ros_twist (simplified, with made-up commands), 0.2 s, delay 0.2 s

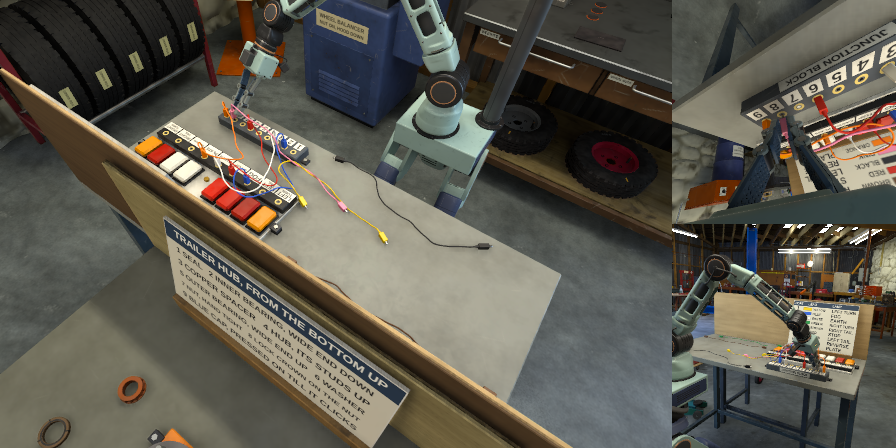R 374 -509 72, 59 -17 -79, 29 96 1, 12. Base. Camera 1034 275 836, -50 -31 -81, -56 83 3

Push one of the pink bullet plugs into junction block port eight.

twist: {linear: {x: -0.003, y: 0.003, z: -0.025}, angular: {x: 0.00, y: 0.02, z: 0.05}}
gripper: {position: 0.000}
cmd_vel: {linear: {x: 0.000, y: 0.000}, angular: {z: 0.00}}
